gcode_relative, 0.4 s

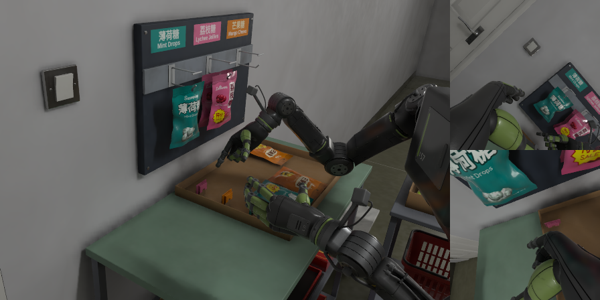R 573 -142 204, 27 81 -52, 64 -55 -53, 71, tips 15 -12 123, 15 104 124, 7 43 74, -10 41 66, -21 39 60. L 458 130 289, 23 -97 2, -97 -23 -10, 96, tips 15 12 123, 21 -106 124, 4 -106 125, -13 -107 122, -28 -104 102. Base. Camera 524 874 699, 6 -91 -41, -99 -10 6

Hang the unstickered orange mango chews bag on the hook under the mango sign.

T1 G91 G1 X-64.7 Y-59.5 Z-12.0 A-4.7 B-10.1 C16.3 S71.2
T2 G91 G1 X-0.2 Y-0.8 Z0.2
